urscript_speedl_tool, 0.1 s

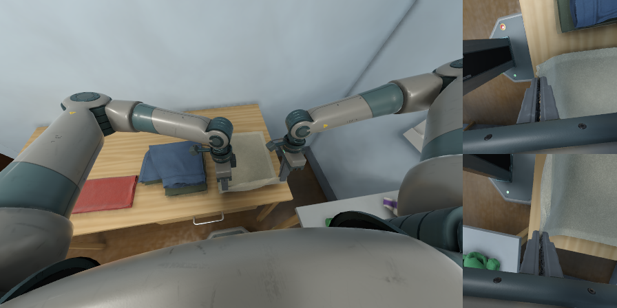R 212 595 263, 3 97 -24, -13 24 96, 4. L -26 583 219, 3 97 -23, -13 24 96, 3. Base. Head -9 57. Camera 1524, 0 84 54, 100 0 0

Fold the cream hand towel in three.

speedl(in_tool([-0.007, 0.075, -0.002, 0.07, 0.00, 0.00]), a=5) # right
rq_move(252) # right
speedl(in_tool([-0.001, 0.091, -0.013, 0.07, -0.01, 0.01]), a=5) # left
rq_move(243) # left
set_base([0.000, 0.000, 0.00])
set_head([0.00, 0.00])
